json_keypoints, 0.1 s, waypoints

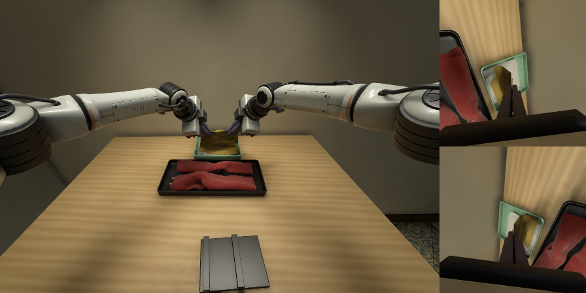R 754 -47 116, 56 35 -75, -80 -1 -60, 3. L 750 49 112, 58 -29 -76, 80 1 61, 3. Base. Head 0 34. Camera 158 0 453, 82 0 -57, 0 -100 0
{"right": {"points": [686.4, -88.9, 206.5, 763.0, -47.0, 123.3, 744.9, -47.3, 109.6]}, "left": {"points": [680.3, 83.8, 203.6, 759.4, 49.6, 119.4, 741.1, 49.4, 105.4]}, "base": [0.0, 0.0, 0.000], "head": [0.000, 0.601]}

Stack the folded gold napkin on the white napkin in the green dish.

{"right": {"points": [692.8, -87.7, 196.4, 769.5, -45.9, 113.6, 753.8, -46.1, 101.3]}, "left": {"points": [685.3, 84.6, 192.1, 766.1, 50.5, 109.6, 750.6, 50.3, 96.9]}, "base": [-0.4, 0.0, 0.000], "head": [0.001, 0.603]}
